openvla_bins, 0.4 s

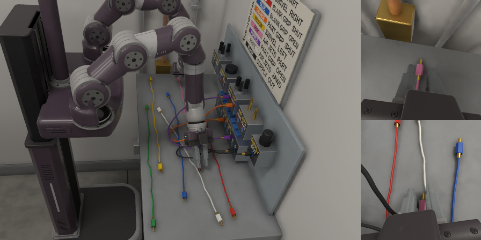R 77 158 1124, 12 99 12, -93 15 -33, 19. L -2 -230 1544, -14 12 98, 99 -1 14, 24. Base. Camera 888, 9 -75 -65

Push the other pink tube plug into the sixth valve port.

125 116 147 128 134 135 53 126 137 144 129 135 135 66 128 128 128
